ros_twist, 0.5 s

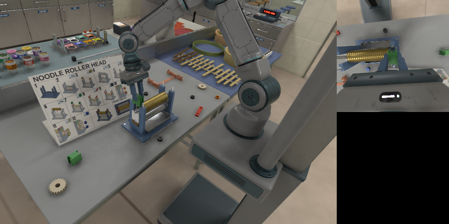R 460 209 206, -26 0 -96, 2 100 -1, 25. Base. Camera -50 713 717, 44 -64 -63, -76 -64 12

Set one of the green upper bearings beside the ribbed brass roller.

twist: {linear: {x: -0.001, y: 0.001, z: -0.066}, angular: {x: 0.00, y: 0.00, z: 0.00}}
gripper: {position: 0.019}
cmd_vel: {linear: {x: 0.000, y: 0.000}, angular: {z: 0.000}}
